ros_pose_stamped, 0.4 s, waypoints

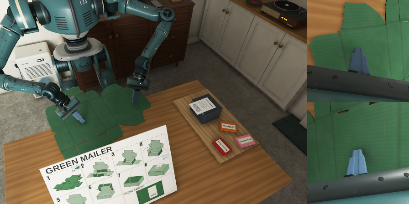R 474 -123 838, 36 40 -84, 27 -91 -32, 0. L 485 158 861, 36 -40 -84, -28 -91 32, 0. Base. Camera 1191 -119 1688, -59 33 -74, 45 89 4
right_pose: {position: {x: 0.4742, y: -0.1230, z: 0.8385}, orientation: {x: -0.954, y: -0.103, z: -0.209, w: 0.188}}
right_gripper: {position: 0.0000}
left_pose: {position: {x: 0.4851, y: 0.1578, z: 0.8613}, orientation: {x: 0.954, y: -0.105, z: 0.208, w: 0.189}}
left_gripper: {position: 0.0000}
base: {forward: 0.0000, left: 0.0000, turn_left: 0.000}

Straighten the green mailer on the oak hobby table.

right_pose: {position: {x: 0.4725, y: -0.1225, z: 0.8341}, orientation: {x: -0.955, y: -0.103, z: -0.204, w: 0.188}}
left_pose: {position: {x: 0.4843, y: 0.1603, z: 0.8332}, orientation: {x: 0.954, y: -0.106, z: 0.209, w: 0.184}}
base: {forward: -0.0002, left: 0.0001, turn_left: 0.000}
